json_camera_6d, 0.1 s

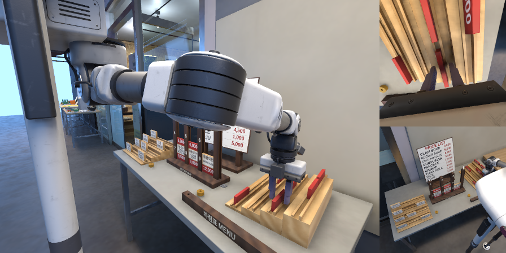R 272 213 540, 2 98 19, 69 12 -71, 31. Base. Camera 391, -1 -98 -18
{"arm": {"position": [0.272, 0.213, 0.540], "rotation": [0.721, -0.143, 0.678, 0.693, 0.119, -0.711], "gripper": 0.031}, "base": [0.000, 0.000, 0.000]}

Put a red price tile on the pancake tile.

{"arm": {"position": [0.272, 0.214, 0.541], "rotation": [0.721, -0.145, 0.678, 0.693, 0.118, -0.711], "gripper": 0.000}, "base": [0.000, 0.000, 0.000]}
